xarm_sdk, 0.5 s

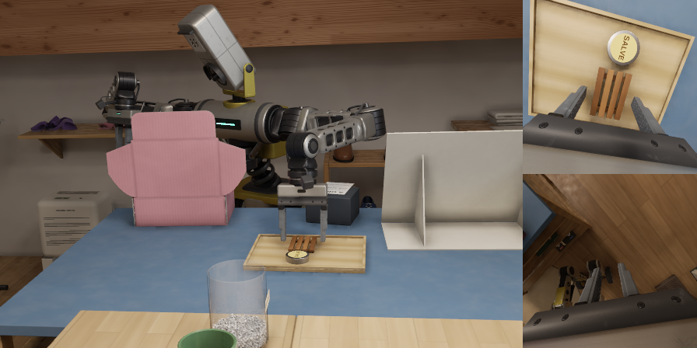R 275 -297 139, 16 -1 -99, -1 -100 1, 30. L 458 501 35, 15 8 -99, 44 -90 0, 80. Base. Camera 1634 1267 537, -78 -58 -24, -59 81 -4
right.set_servo_cartesian([275.1, -297.0, 139.5, 179.7, -9.4, -0.3])
right.set_gripper_position(233)
left.set_servo_cartesian([458.2, 501.2, 35.0, -179.9, -9.9, 26.3])
left.set_gripper_position(621)
base.move(0.0, 0.0, 0.0)

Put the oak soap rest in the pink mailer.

right.set_servo_cartesian([274.9, -297.2, 139.5, 179.7, -9.4, -0.3])
left.set_servo_cartesian([458.2, 501.4, 22.5, -180.0, -10.0, 26.3])
left.set_gripper_position(343)
base.move(-0.2, 0.0, 0.0)
